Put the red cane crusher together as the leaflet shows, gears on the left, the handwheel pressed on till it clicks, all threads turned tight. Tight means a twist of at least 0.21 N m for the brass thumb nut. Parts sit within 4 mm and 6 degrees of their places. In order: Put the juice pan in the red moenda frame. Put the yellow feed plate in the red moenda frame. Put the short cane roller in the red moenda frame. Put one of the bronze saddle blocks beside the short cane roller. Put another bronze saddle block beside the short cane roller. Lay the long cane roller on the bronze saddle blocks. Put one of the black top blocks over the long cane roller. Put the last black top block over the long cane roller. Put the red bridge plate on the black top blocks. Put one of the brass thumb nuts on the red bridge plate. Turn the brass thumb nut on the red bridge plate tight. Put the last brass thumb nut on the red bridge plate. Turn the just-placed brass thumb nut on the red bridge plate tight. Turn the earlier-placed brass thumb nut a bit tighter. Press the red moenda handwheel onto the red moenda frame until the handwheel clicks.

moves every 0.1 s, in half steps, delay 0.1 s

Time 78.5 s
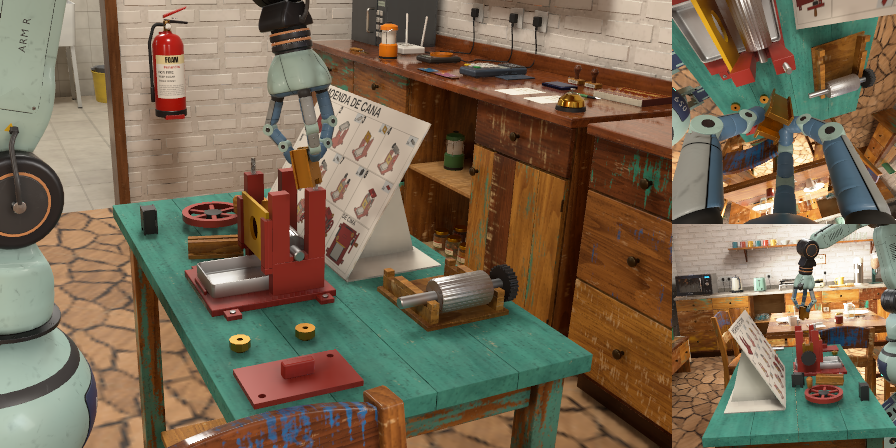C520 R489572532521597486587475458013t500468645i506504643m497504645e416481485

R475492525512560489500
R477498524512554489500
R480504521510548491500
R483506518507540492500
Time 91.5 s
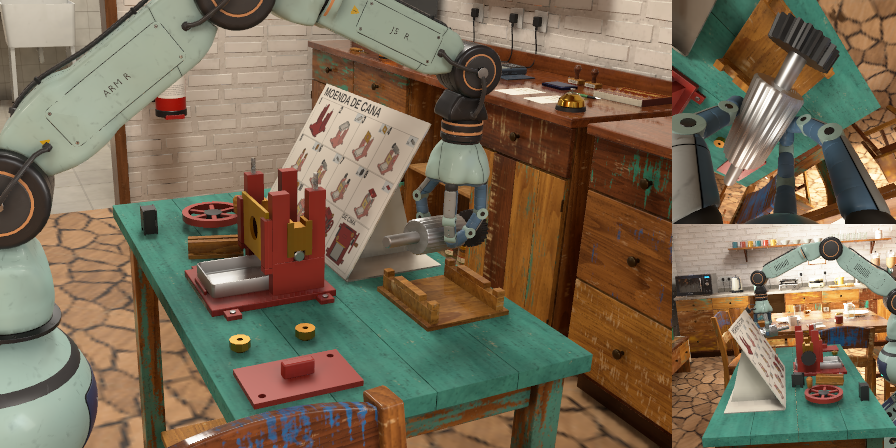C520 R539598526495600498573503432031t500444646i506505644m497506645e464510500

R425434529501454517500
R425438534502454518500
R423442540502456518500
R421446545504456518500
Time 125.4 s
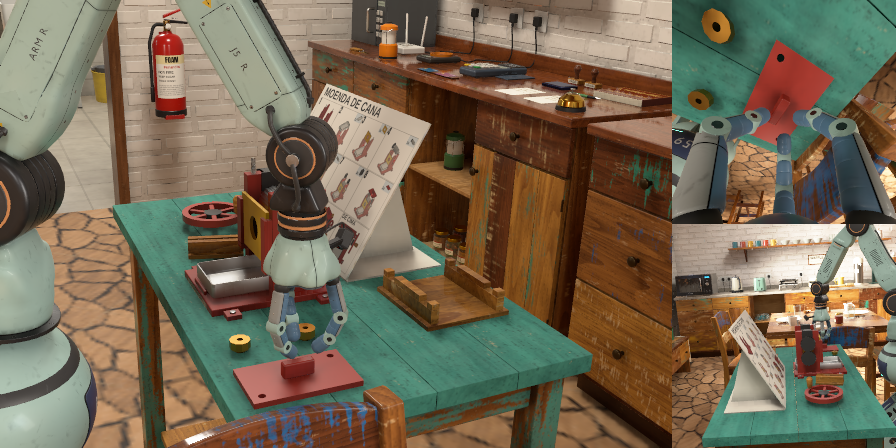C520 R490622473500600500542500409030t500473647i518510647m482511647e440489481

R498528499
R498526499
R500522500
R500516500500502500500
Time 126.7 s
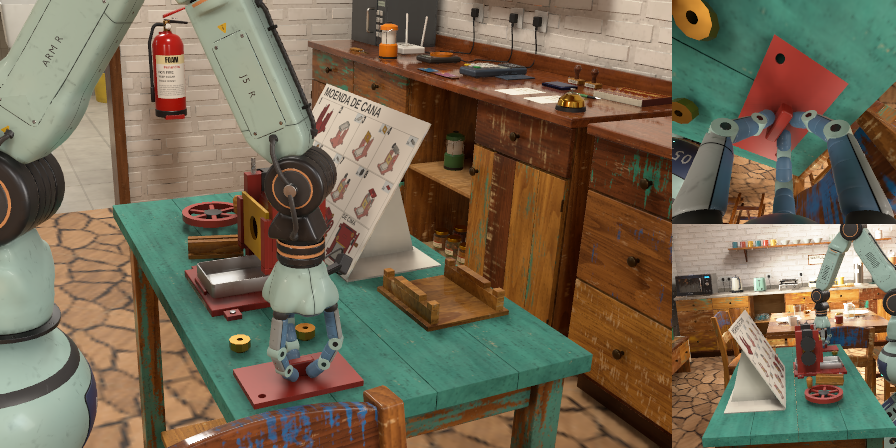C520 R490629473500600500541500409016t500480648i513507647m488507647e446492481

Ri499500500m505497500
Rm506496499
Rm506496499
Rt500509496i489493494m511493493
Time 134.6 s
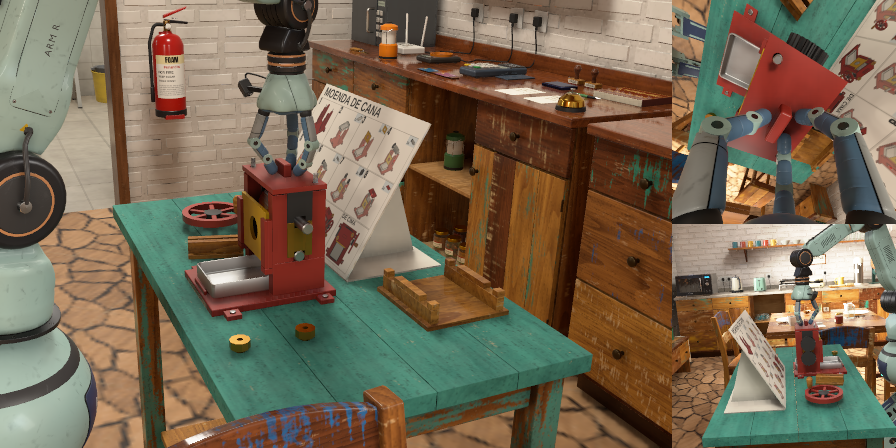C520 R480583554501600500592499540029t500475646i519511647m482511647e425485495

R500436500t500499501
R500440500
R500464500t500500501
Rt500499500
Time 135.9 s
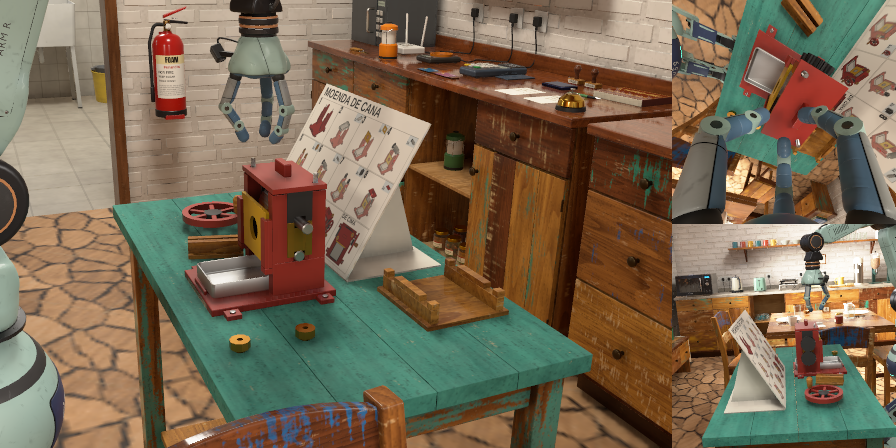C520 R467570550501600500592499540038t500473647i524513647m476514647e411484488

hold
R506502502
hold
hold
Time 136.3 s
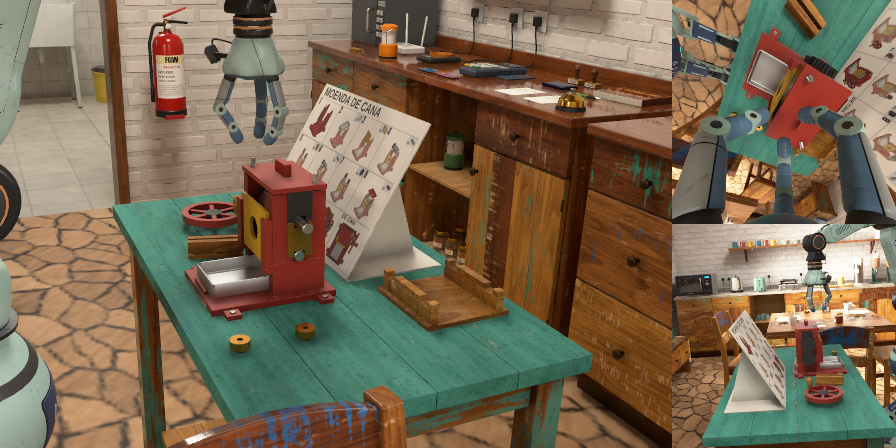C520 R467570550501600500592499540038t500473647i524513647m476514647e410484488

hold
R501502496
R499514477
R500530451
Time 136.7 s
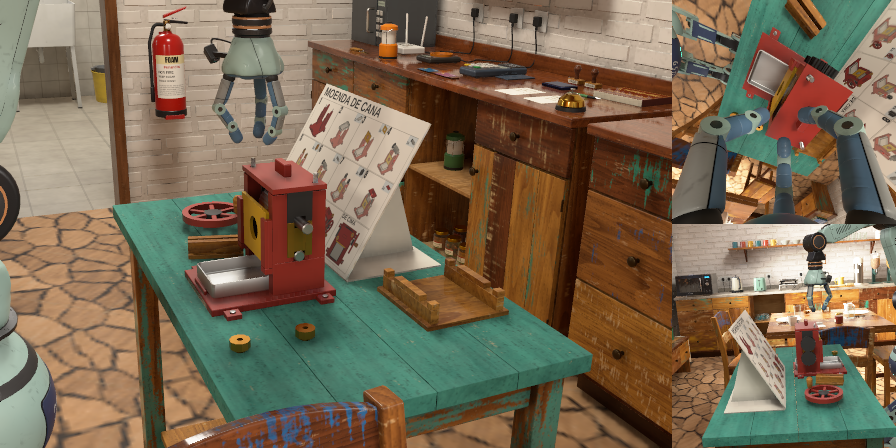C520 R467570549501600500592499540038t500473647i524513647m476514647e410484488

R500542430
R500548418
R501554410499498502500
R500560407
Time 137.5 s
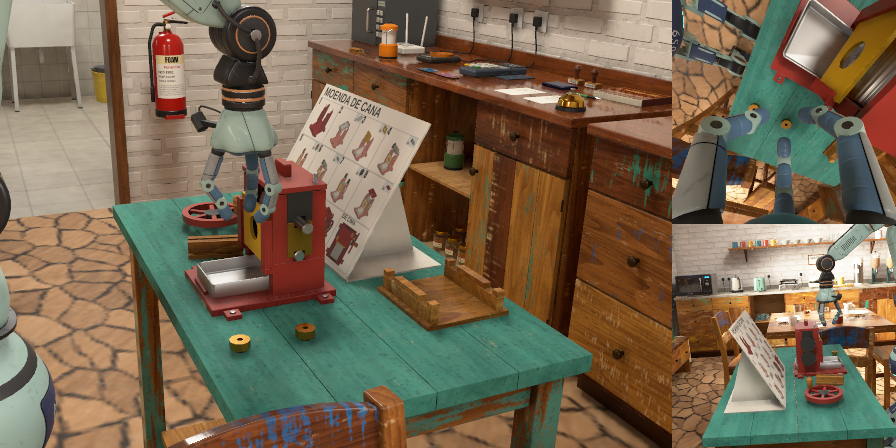C520 R467595513500600501591500541038t500473647i524513647m476514647e405482480

R500578430
R501574441
R500568451
R500560462498498499500
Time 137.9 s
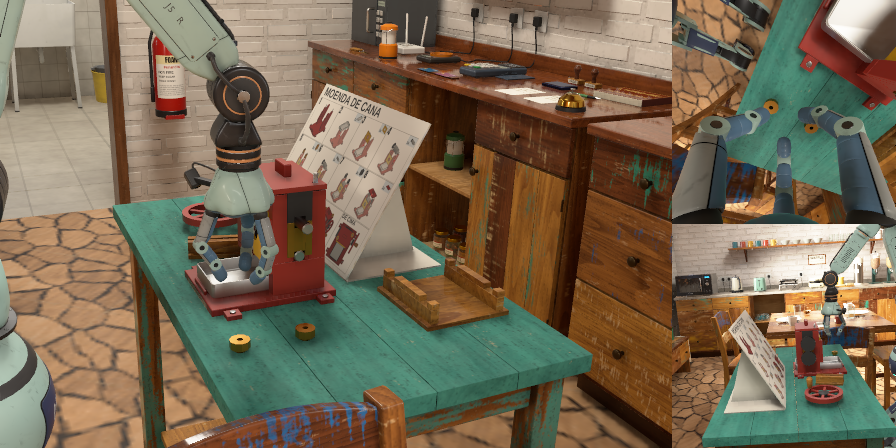C520 R467612499499600501591500542038t500473647i524513647m476514647e414484482

R500548475
R500536487498500499500
R499520496
hold
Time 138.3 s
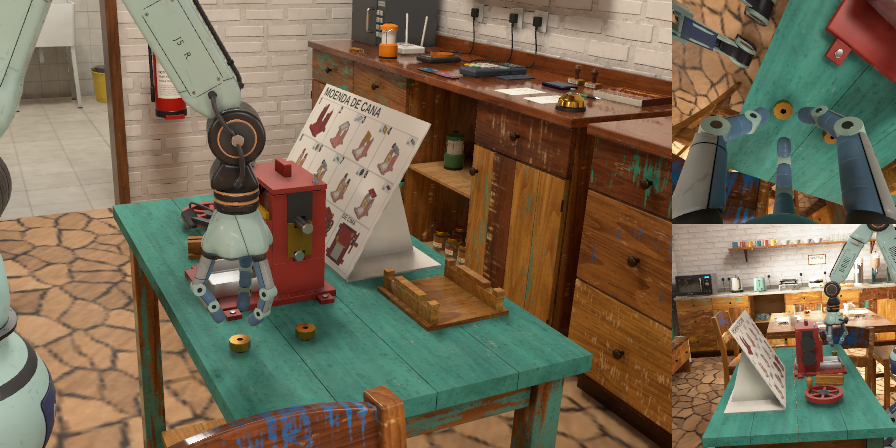C520 R467621494499600500591501542038t500473647i524513647m476514647e420487483

hold
hold
hold
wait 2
R500512500
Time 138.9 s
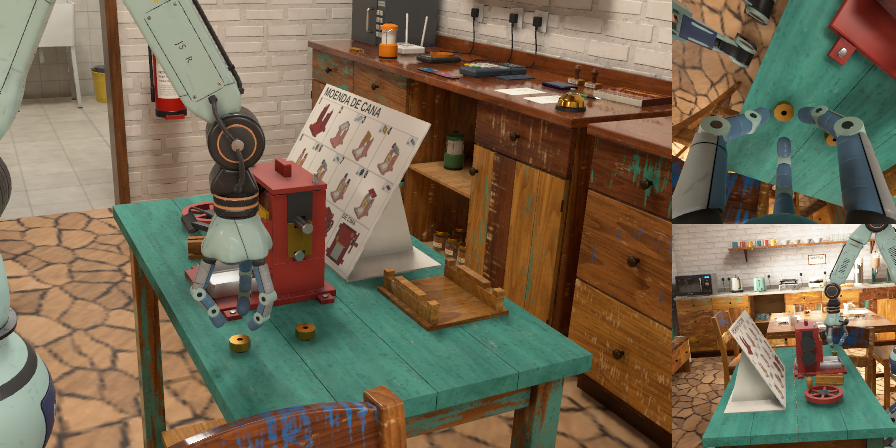C520 R467622494500600500591501542038t500473647i524513647m476514647e420486483

R501522498
R503526499
R502526501
R500522500
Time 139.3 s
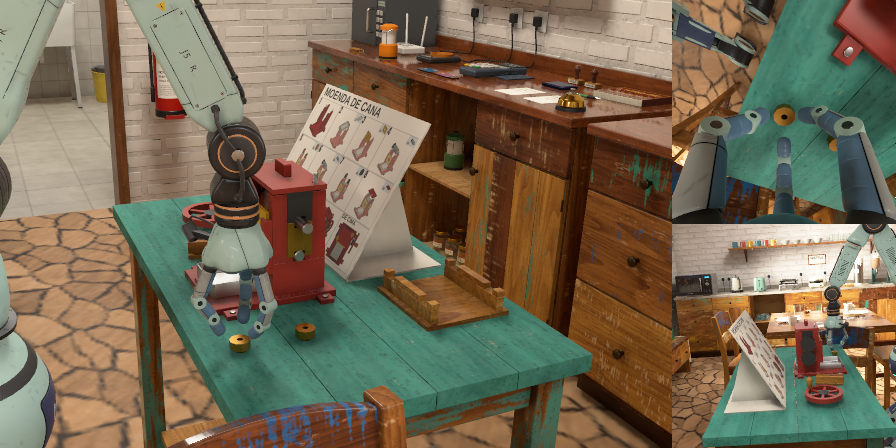C520 R467625494499600500591501542038t500473647i524513647m476514647e424488484

R500518500
R500516500
R500514500
hold
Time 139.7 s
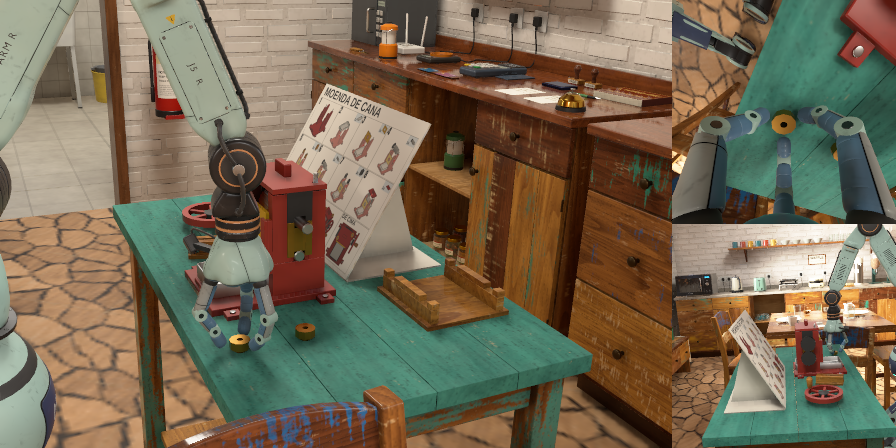C520 R467630494499600500591501542038t500473647i524513647m476514647e429491485

hold
R500500500
hold
Rt500505500i494497500m505497500
hold
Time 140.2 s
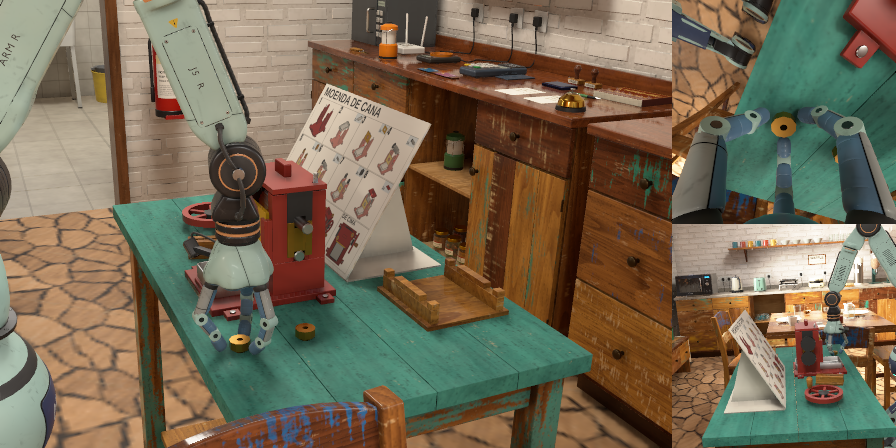C520 R468631494500600500591501542038t500473647i523513647m476514647e429491485

Rt500505500m505497500
Rt500505500i494497499m505497499
Rt500505500i494497499m505497499
Rt500501499i497498499m502499499
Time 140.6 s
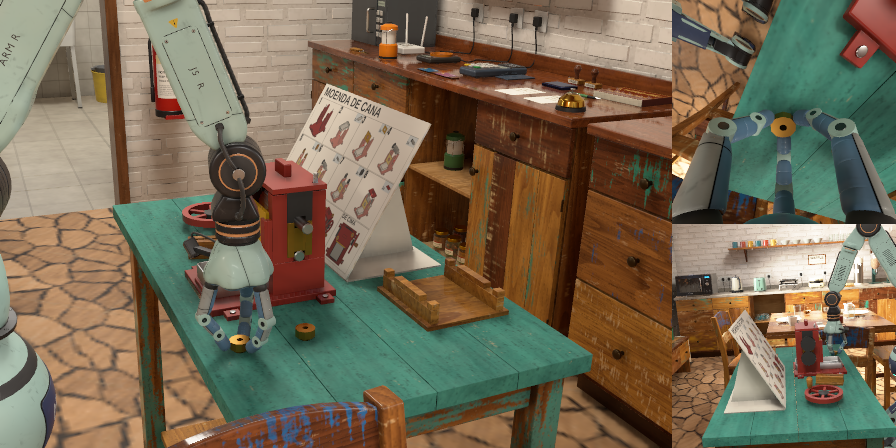C520 R468631494500600500591501542025t500479647i518510647m482510647e429491485

Rt500505497i493495496m507496496
Rt500509495i488493493m512493493
Rt500512495i485492492m515492493
Ri486492493m514492494
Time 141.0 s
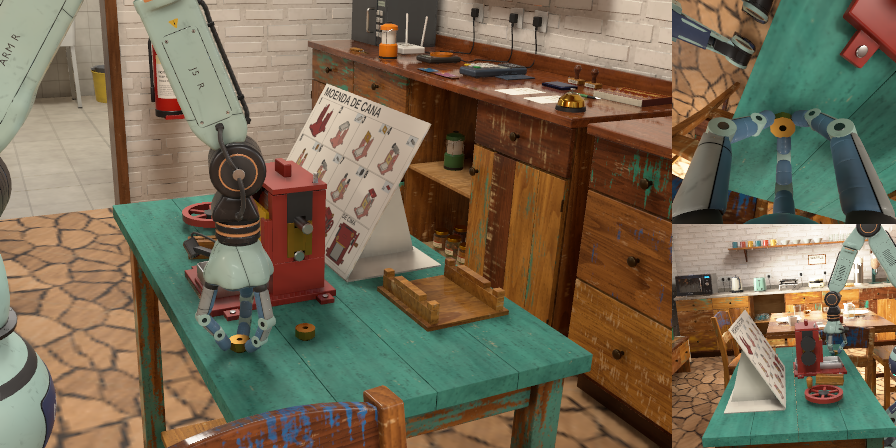C520 R468631494500600500591501542023t500480646i517509646m483510646e429491485

Rt500511496
Rt500510496m514492493
hold
hold
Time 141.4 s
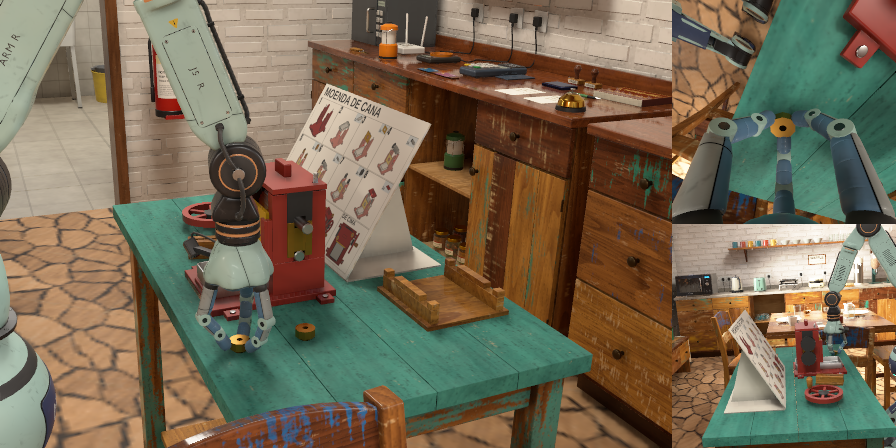C520 R468631494500600500591501542023t500480646i517509647m483510647e429491485

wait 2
R500472500500496500500
R501444503500486500500
R504434508500466500500
R506440515499444502500
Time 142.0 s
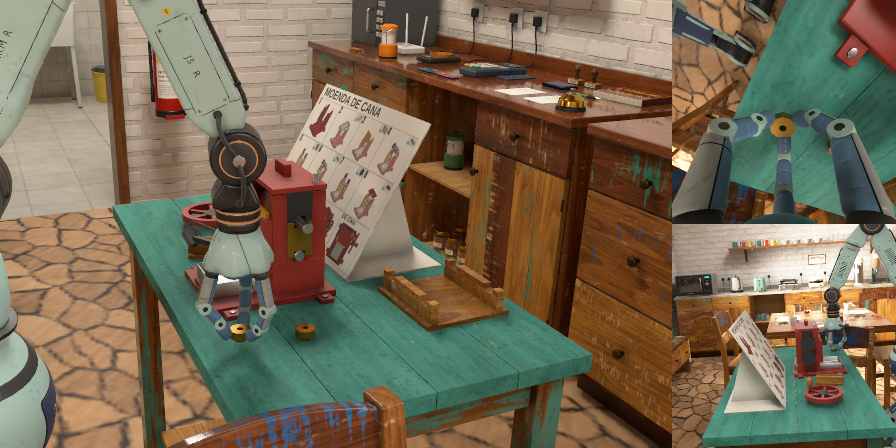C520 R468625494500600500588500547023t500480646i517509647m483510647e423488484

R510442520499434502500
R513444523500432500500
R514444528500430500500
R515444530500430500500
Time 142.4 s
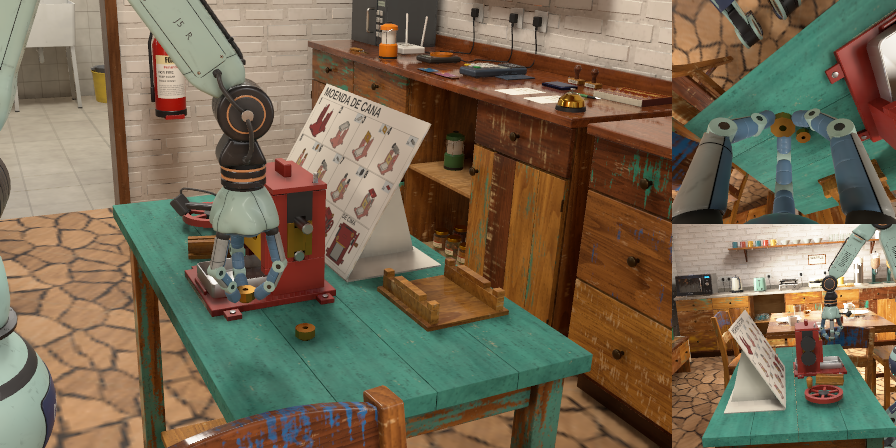C520 R470610499500600499552501585023t500480646i517509646m483510647e412484482

R517446531500430500500
R516448533500430500500
R516448533500430500500
R518448535499430502500
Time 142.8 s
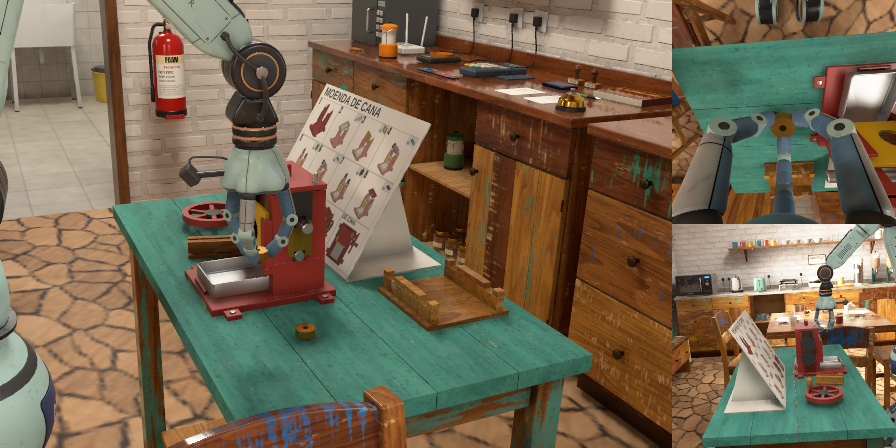C520 R474598506500600499501501600023t500480646i517509647m483510647e408482481

R519452538499430502500
R520458541500432500500
R521460543500430500500
R522462548502430501500
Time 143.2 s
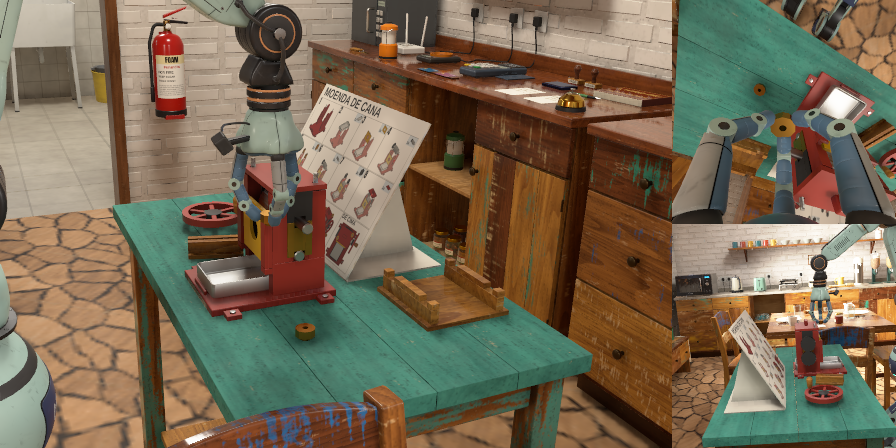C520 R477589513500600499456501590023t500480646i517509647m483510647e409483482

R523466550502430501500
R525472551500432500500
R527476551500432500500i486493493m513491493
R526478553500432500500
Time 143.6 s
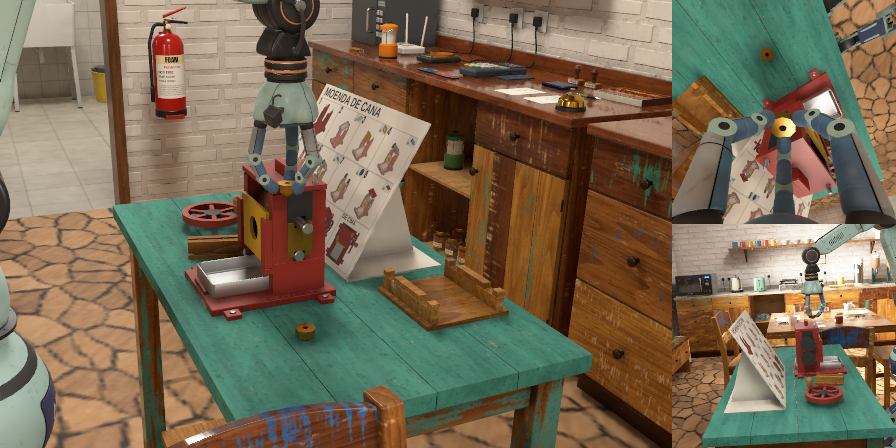C520 R483581525500600499413501549023t500480646i517509646m483510647e414485486

R525482551503436499500
R523486546503442499500
R520490541500448500500
R517492537500454500500
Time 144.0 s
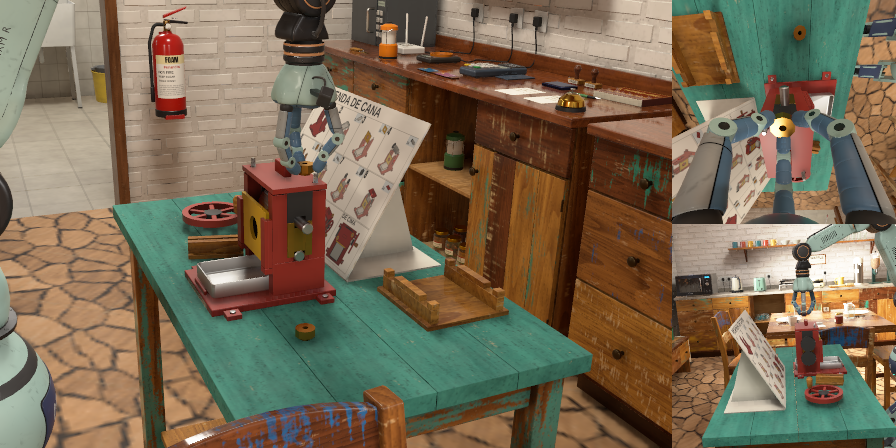C520 R488577535501600500400501508023t500480646i516510646m483509647e418487490

R513500530500464500500
R511504523500470500500
R509506516502476501500
R507506511503484499500
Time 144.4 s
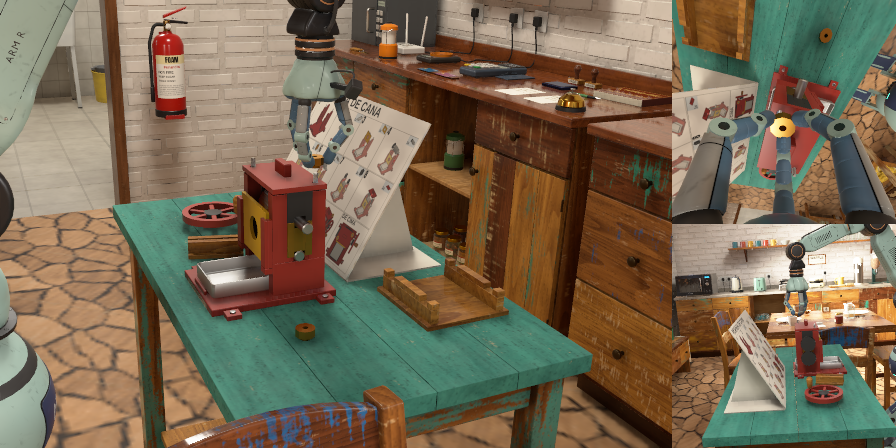C520 R491577542500600500403500476023t500480646i516510646m483509647e423490494

R503504505501490498500
hold
hold
hold
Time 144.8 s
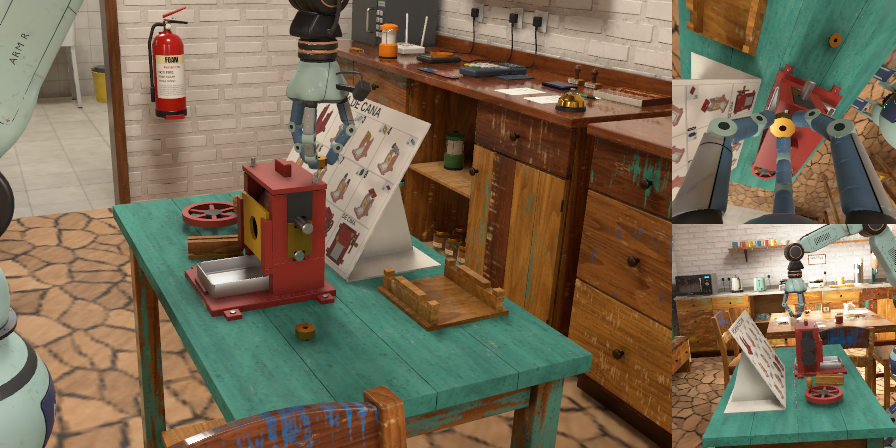C520 R492578543501600500405501470023t500480646i516510646m483509647e424490495

Rt500511495i487492493
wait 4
R496506501499500502500
R494512500499500504500
R496512499
R498510499
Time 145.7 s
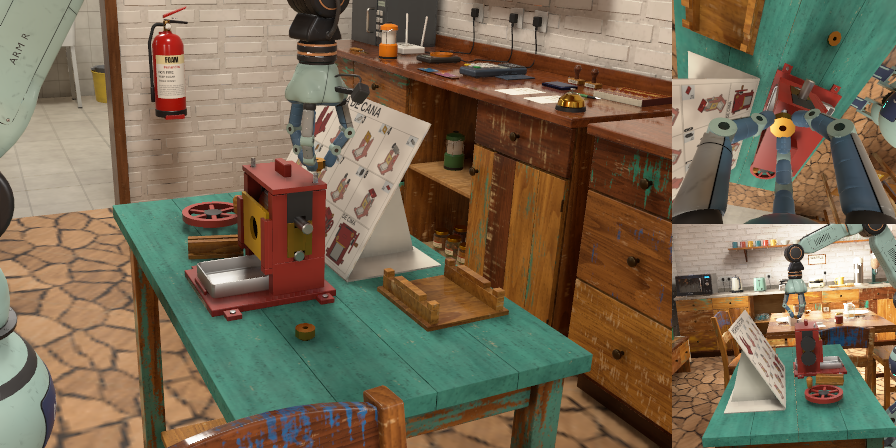C520 R491579543499600500405499470023t500480646i516509646m483509647e424491495

R500508500
R499510502
R499510502
R500508500
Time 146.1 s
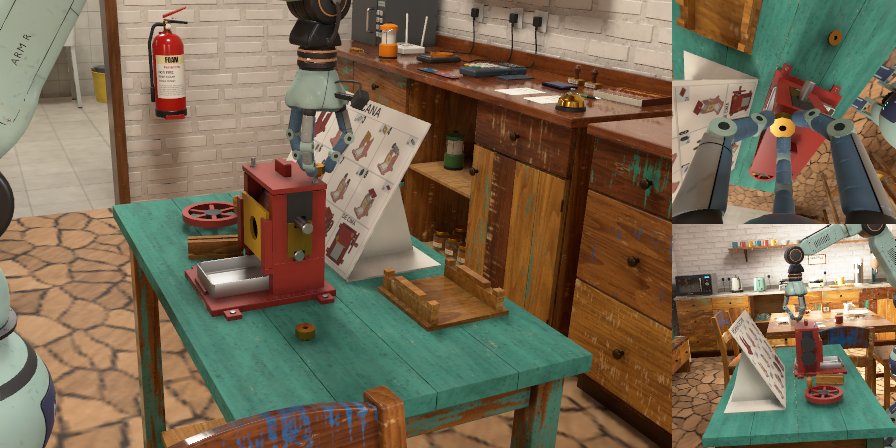C520 R491581543499600500405499470023t500480646i517509646m483509647e425491495

R500508500
R499506502
hold
hold
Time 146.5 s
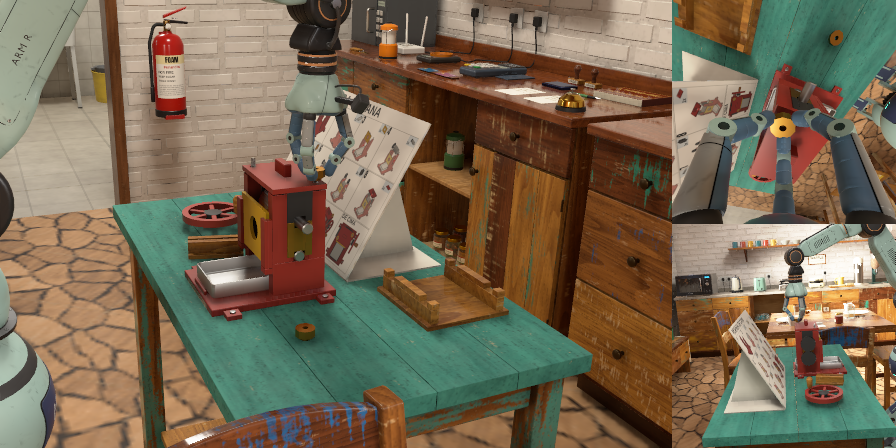C520 R491582543499600500404499470023t500480646i517509646m483509646e425491495

R500502500500528500500
R500502500500560500500
R500502500500584500500
R500502500502600501500
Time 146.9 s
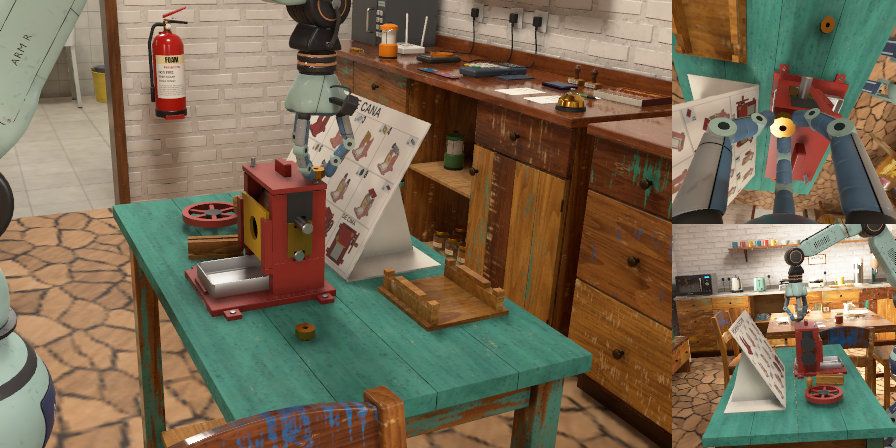C520 R491582543499600500400499509023t500480646i517509646m483510646e425491495

R501502503502608501500
R502502501499610502500
R502502501499612502500
R502502501500610500500
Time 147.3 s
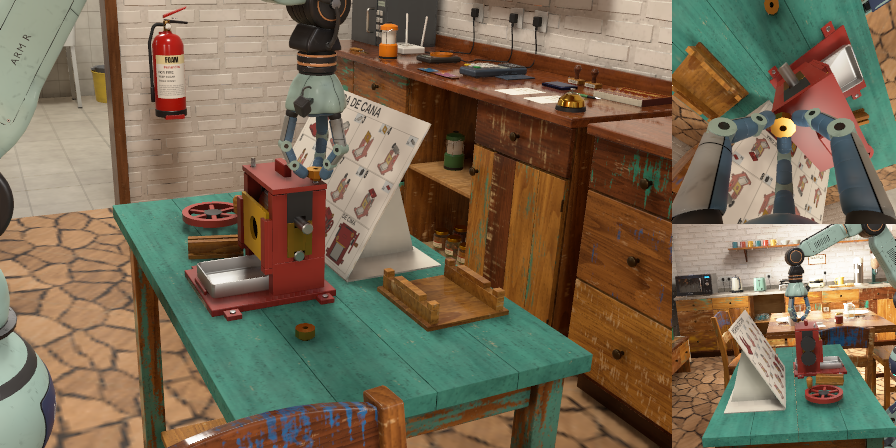C520 R491582543499600501440499580023t500480646i517509646m484510646e425491495

R503502499500610500500
R504502499500608500500
R504502499500610500500
R503502499500608500500
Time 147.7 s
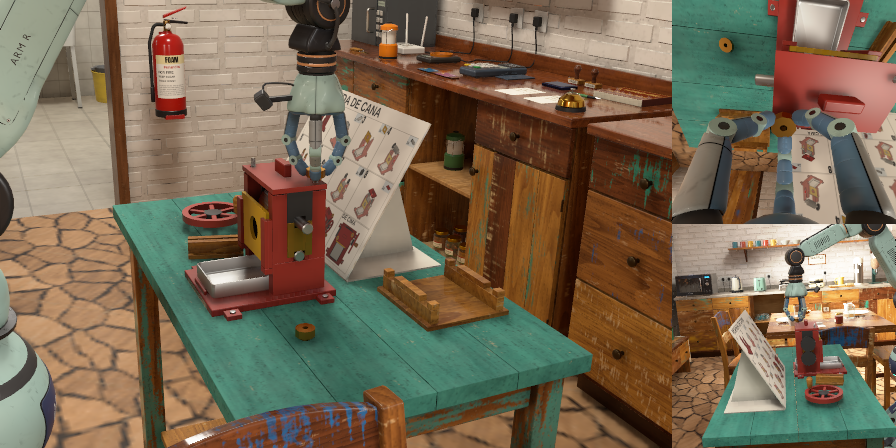C520 R492582543500600501519499598023t500480646i518509647m484510646e425491495

R503502499500610500500
R503502497500608500500
R503502497500610500500i485494493m511490493
R503502497500612500500
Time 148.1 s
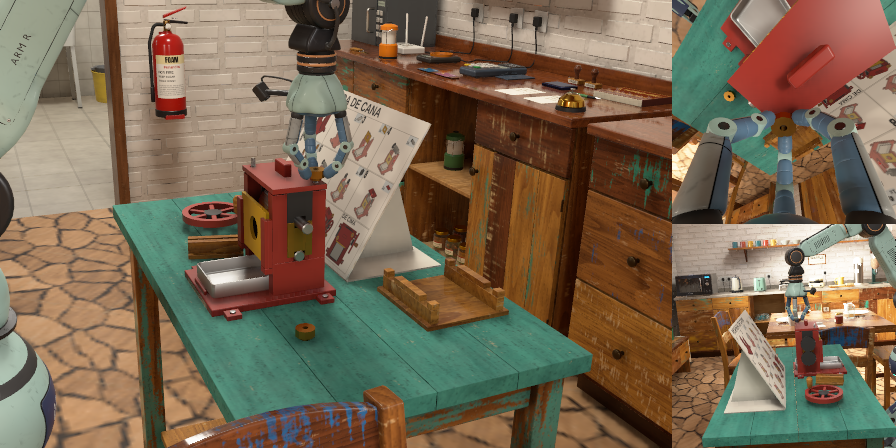C520 R492582543501600500585499552023t500480646i518509647m484510646e425491495

R501502496500610500500
R501502496500610500500
R501502496500608500500
R501502496500610500500
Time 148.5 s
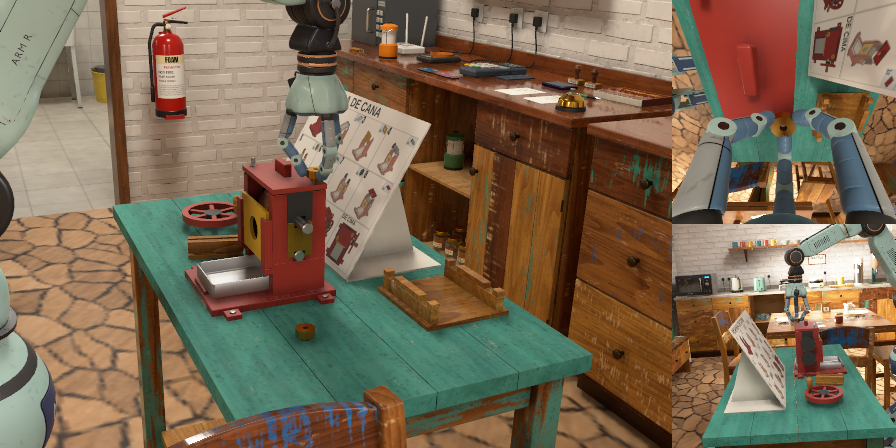C520 R492582543500600500596500472023t500480646i518509647m484510646e425491495

R499502496500610500500
R499502496500608500500m510490494
R499502496500610500500
R499502497498608499500
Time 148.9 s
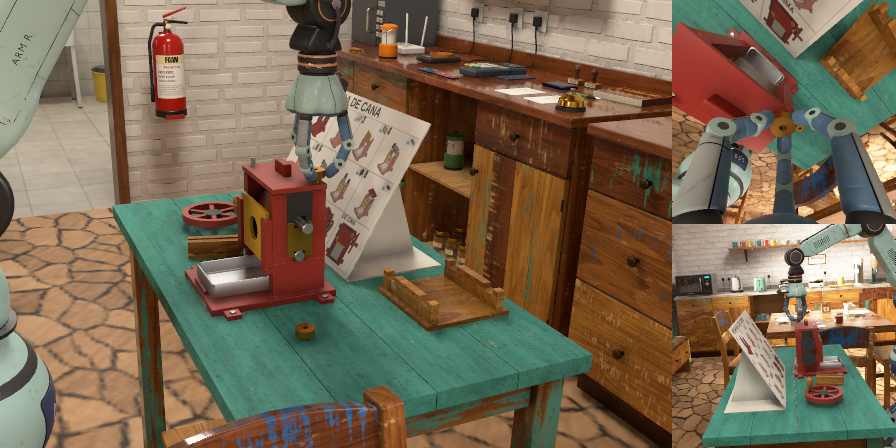C520 R492582543500600500553500415023t500479646i517509646m484509646e425491495

R499502497498610499500
R499502497500610500500
R498502499500612500500
R498502499500602500500
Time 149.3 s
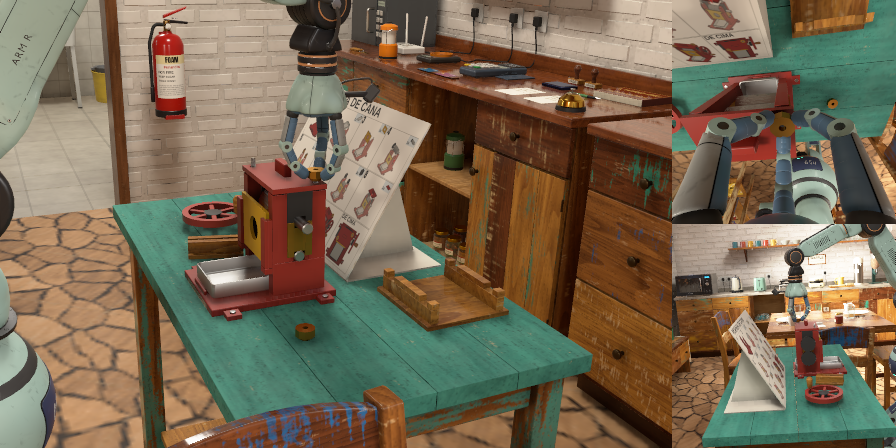C520 R492582543500600499462499408023t500479646i517509646m483509646e425491495

R498502499500562500500
R498502499499522502500
hold
hold
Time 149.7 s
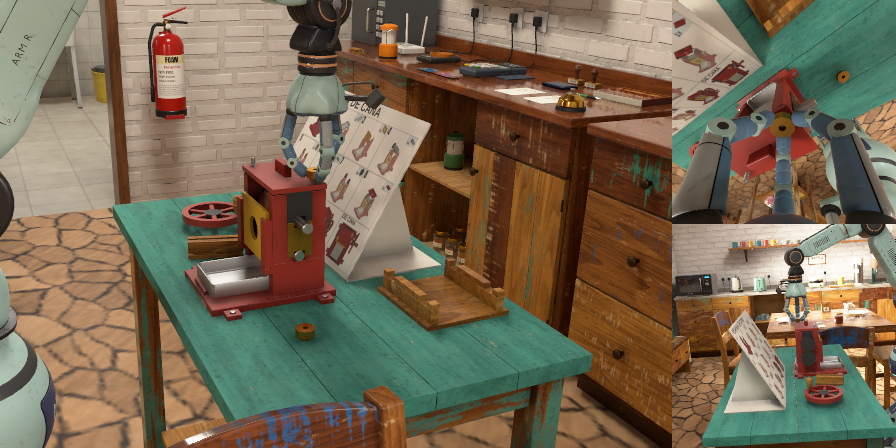C520 R491582543499600500438499422023t500479646i517509646m483509646e425491495

R500502500500482500500t500509497i490496496m509493496
R500502500500460500500t500503499i496499499m503498499
R500502500500430500500t500499500i501500500m500501500
R499502502500400500500t500497500i503501500m498502500
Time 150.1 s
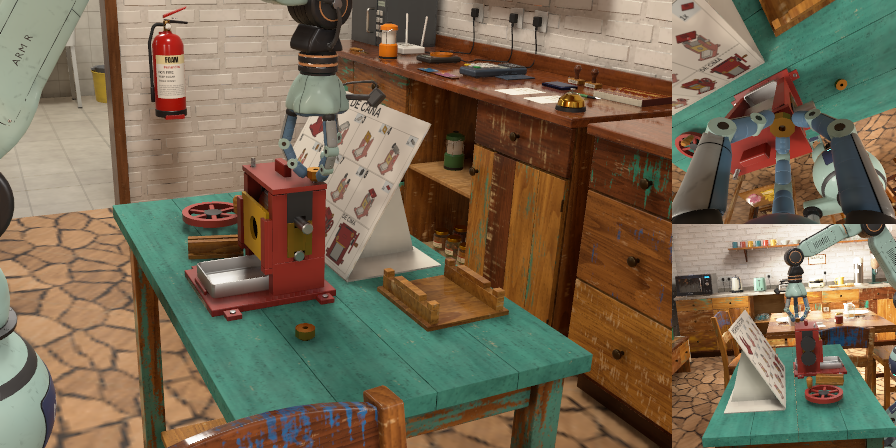C520 R492582543499600499462499407025t500478646i517510647m482509647e425491495

R499504502500386500500t500496500i504501500m497503500
R500502500501384498500i503501500
R502500501503388499500t500499500i503502500m498502500
R500498500500388500500
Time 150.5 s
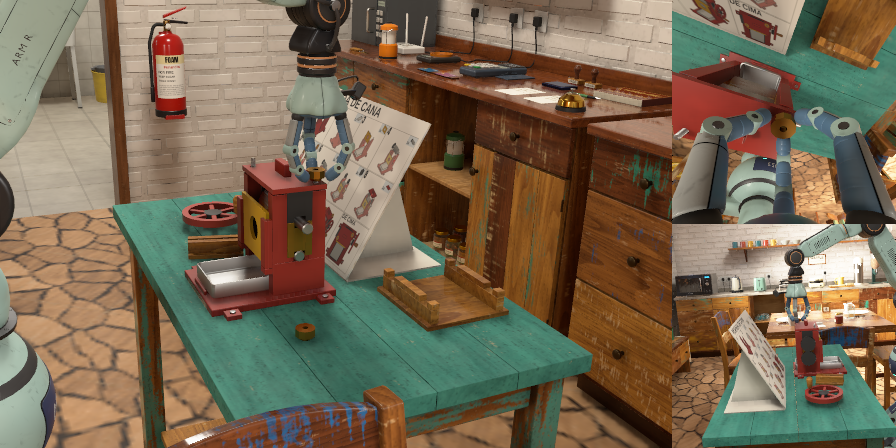C520 R492583543500600500546500411033t500474647i521511647m479512647e425491495

R500500500500388500500m499501500
R500500500500388500500i501501500
R500500500500388500500
R500500500500388500500t500499500
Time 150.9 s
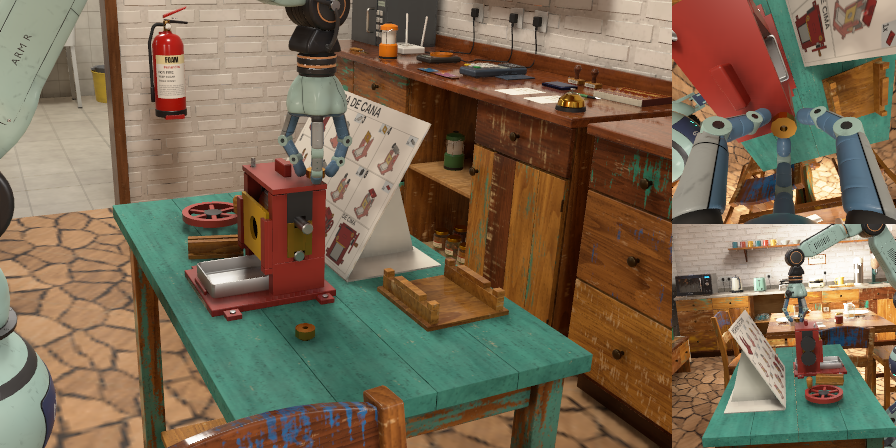C520 R492583543500600500597500476035t500475647i522513647m478513647e425491495

R502500501500388500500
R502500501500386500500
R500500500500388500500
R500500500500388500500
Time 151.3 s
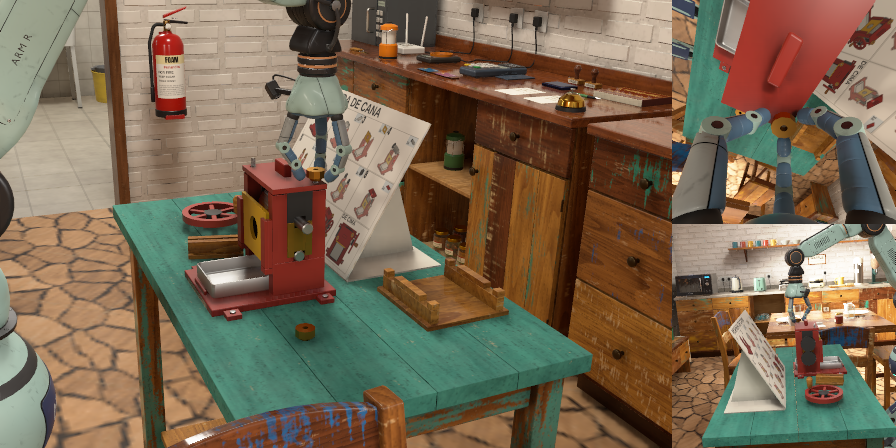C520 R492583543500600501581500559035t500474647i522513647m478513647e425491495

R500500500498390499500
R500500500498388499500
R500500500500388500500
R500500500500386500500
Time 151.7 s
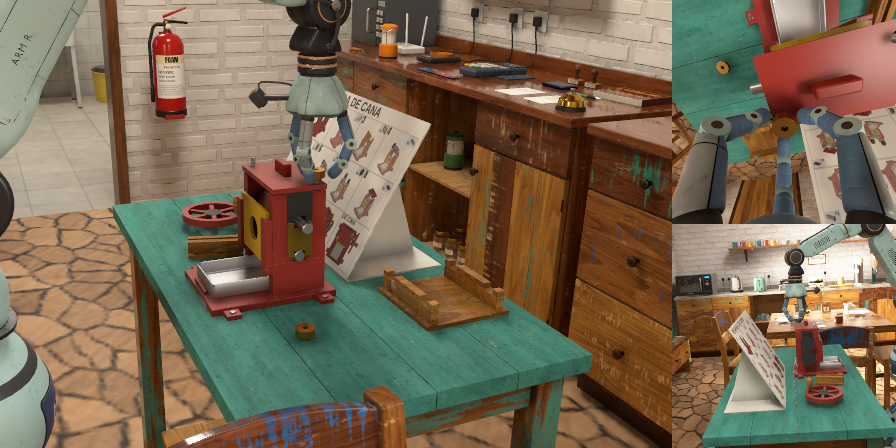C520 R492583543500600500510500599035t500474647i522513647m478513647e425491495

R500500500500386500500
R500500500500386500500
R500500500500388500500
R500500500500386500500
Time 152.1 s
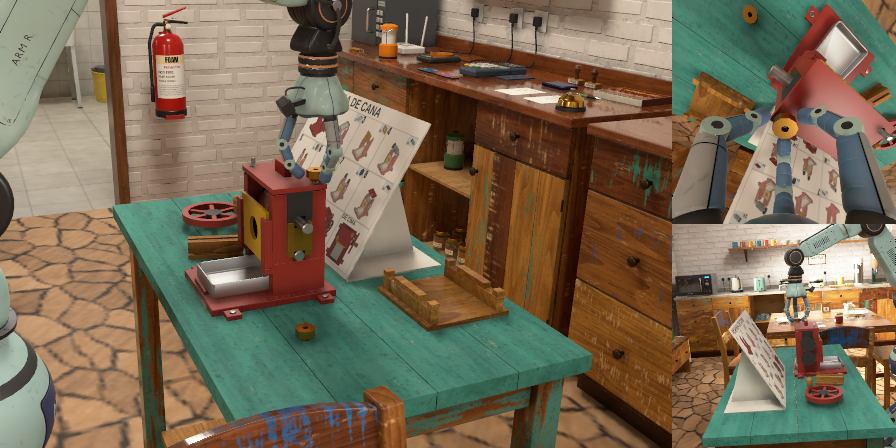C520 R492583543499600501430499572035t500474647i522513647m478513647e425491495

R498500499498388499500
R498500499498388499500
R500500500500390500500
R500500500500396500500
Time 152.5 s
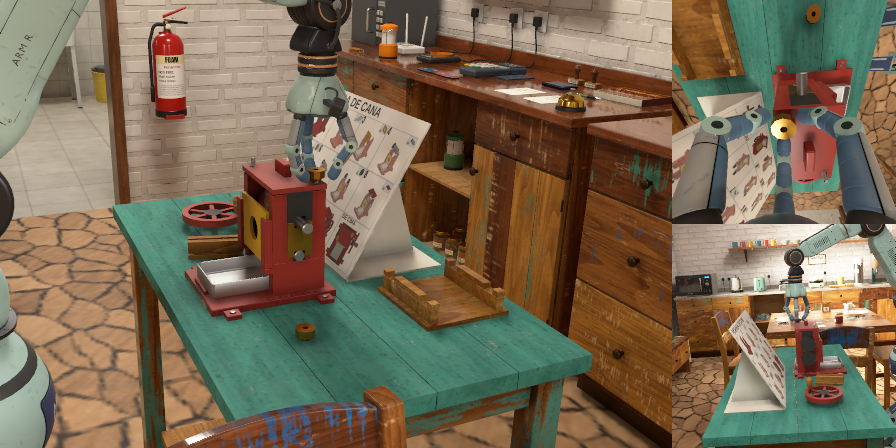C520 R492583543499600500400499506035t500474647i522513647m478513647e425491495

R500500500500434500500
R500500500500476500500
hold
hold
